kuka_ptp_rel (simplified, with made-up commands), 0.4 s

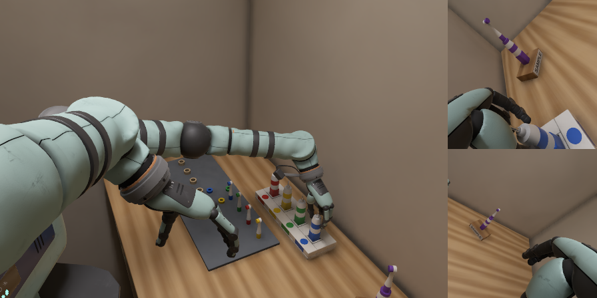R joints 135 39 -89 121 -116 93 -98, 341 33 1205, 0 0 -100, 100 0 0, 81, tips 13 -10 103, 18 89 104, 3 90 105. L joints 53 50 -38 37 122 -75 -47, 589 419 900, -1 0 -100, -67 74 1, 17, tips 10 -19 105, 18 -60 106, 6 -36 61. Torso joints 313. Base. Camera 423 -310 1586, -10 84 -54, 99 10 -2

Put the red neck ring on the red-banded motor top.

R: PTP_REL {A1 0.05, A2 0.01, A3 0.04, A4 0.08, A5 0.01, A6 0.04, A7 0.07}
L: PTP_REL {A1 -0.07, A2 2.12, A3 0.04, A4 3.85, A5 0.05, A6 -0.95, A7 3.32}
L: GRIP(17.5)
L: SET_index({index_x -1.4, index_y -0.1, index_z 0.3})
